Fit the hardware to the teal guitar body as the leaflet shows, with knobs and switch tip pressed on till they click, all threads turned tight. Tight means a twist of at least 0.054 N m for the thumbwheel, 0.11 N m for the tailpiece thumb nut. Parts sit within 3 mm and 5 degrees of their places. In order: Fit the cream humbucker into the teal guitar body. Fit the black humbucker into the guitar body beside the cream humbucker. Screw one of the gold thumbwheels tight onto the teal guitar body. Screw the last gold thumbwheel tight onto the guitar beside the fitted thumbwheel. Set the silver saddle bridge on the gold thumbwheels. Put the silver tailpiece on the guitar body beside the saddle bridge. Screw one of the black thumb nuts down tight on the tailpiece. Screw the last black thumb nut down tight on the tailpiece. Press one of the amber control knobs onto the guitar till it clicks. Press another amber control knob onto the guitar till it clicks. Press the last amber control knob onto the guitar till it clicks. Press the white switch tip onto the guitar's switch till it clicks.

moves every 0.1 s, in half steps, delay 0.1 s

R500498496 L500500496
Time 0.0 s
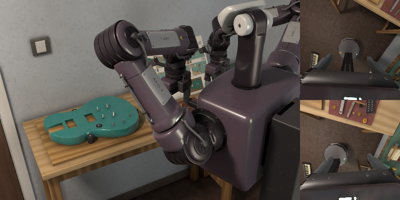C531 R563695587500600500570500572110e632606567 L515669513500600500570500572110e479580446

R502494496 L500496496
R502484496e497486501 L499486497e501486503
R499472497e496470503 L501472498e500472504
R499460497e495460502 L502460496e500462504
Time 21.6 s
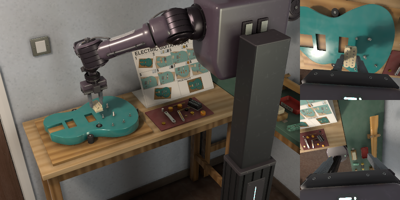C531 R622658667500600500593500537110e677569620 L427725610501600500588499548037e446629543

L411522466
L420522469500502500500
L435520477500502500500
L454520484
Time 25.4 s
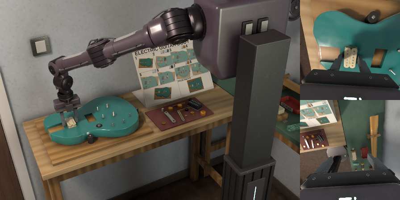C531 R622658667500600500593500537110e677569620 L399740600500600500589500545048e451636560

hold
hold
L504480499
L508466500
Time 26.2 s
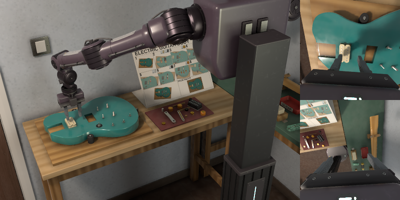C531 R622658667500600500593500537110e677569620 L408733603500600500588500547048e448632547

L603492537501496499500
L604494538501496499500
L604498535500496500500
L603500534499496499500
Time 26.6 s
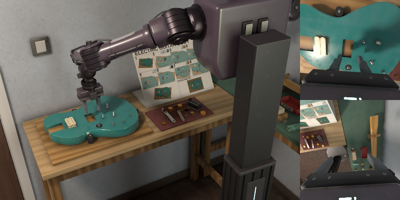C531 R622658667500600500593500537110e677569620 L428732610499600500587500550051e447632545

L603500534500494497500
L603502534501494499500
L603504534500496500500
L601502535500496500500
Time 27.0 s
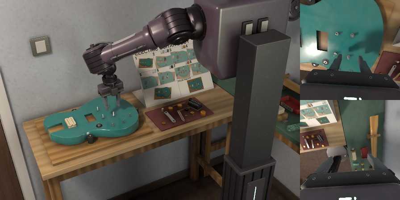C531 R622658667500600500593500537110e677569620 L450732618500600500585500553051e449637549

L601502535500496500500
L601504535500496500500
L601506535500496500500e530526557
L600506534500494500500e530516563
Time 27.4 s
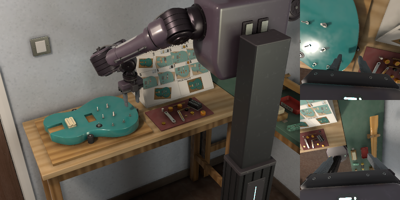C531 R622658667500600500593500537110e677569620 L473733626500600500583500556051e455644558

L600508534e533512565
L600508534500496500500e540518564
L600508534500494500500
L600508534
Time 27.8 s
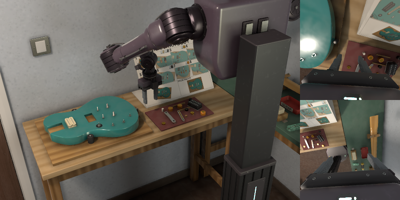C531 R622658667500600500593500537110e677569620 L495735635500600500581500559051e462648571

L600508534501496499500
L599510532501494499500
L599514532500494500500
L597514534500496500500
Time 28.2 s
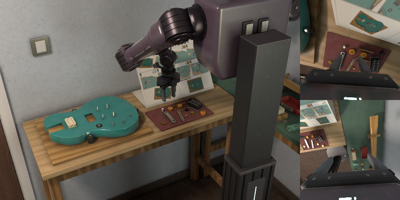C531 R622658667500600500593500537110e677569620 L520738644500600500578500563051e480654587

L592514531501496499500
L580516528501496499500
L565516521500496500500
L548514515501496501500
